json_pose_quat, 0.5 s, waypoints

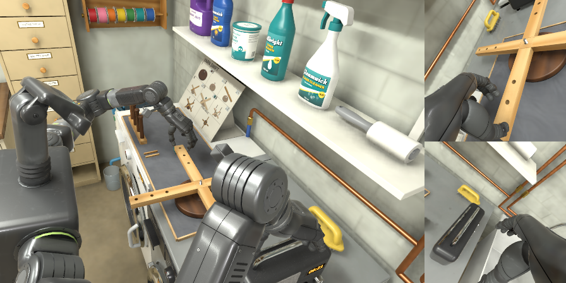R 438 -400 333, 0 0 -100, 100 0 0, 96, tips 15 -12 123, 21 106 124, 4 106 125, -13 107 122, -28 104 102. L 503 221 119, 4 1 -100, -70 72 -2, 48, tips 15 -15 124, 24 -78 125, 7 -79 125, -10 -41 66, -22 -40 59. Base. Camera 167 -611 762, 41 72 -57, 89 -44 8
{"right": {"position": [0.438, -0.400, 0.333], "rotation": [0.001, -0.707, -0.707, 0.000], "gripper": 0.096, "thumb": [0.015, -0.012, 0.123], "index": [0.021, 0.106, 0.124], "middle": [0.004, 0.106, 0.125], "ring": [-0.013, 0.107, 0.122], "little": [-0.028, 0.104, 0.102]}, "left": {"position": [0.503, 0.221, 0.119], "rotation": [0.021, -0.377, 0.926, -0.004], "gripper": 0.048, "thumb": [0.015, -0.015, 0.124], "index": [0.024, -0.078, 0.125], "middle": [0.007, -0.079, 0.125], "ring": [-0.010, -0.041, 0.066], "little": [-0.022, -0.040, 0.059]}, "base": [0.000, 0.000, 0.000]}

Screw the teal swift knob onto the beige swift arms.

{"right": {"position": [0.439, -0.400, 0.333], "rotation": [0.001, -0.707, -0.707, 0.001]}, "left": {"position": [0.522, 0.313, 0.079], "rotation": [-0.002, -0.548, 0.837, -0.001], "index": [0.024, -0.079, 0.125], "little": [-0.021, -0.040, 0.059]}}
